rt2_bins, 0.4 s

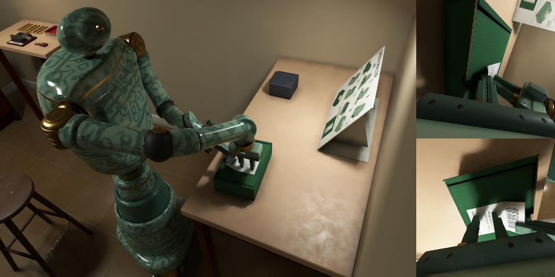R 561 -47 86, 2 10 -99, -99 16 0, 28. L 497 -7 93, 81 -14 -57, 56 -11 82, 0. Base. Camera 710 -795 983, -25 67 -69, 96 24 -12

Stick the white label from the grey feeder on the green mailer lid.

0 128 128 128 128 128 128 189 128 128 131 128 128 128 224 128 128 128
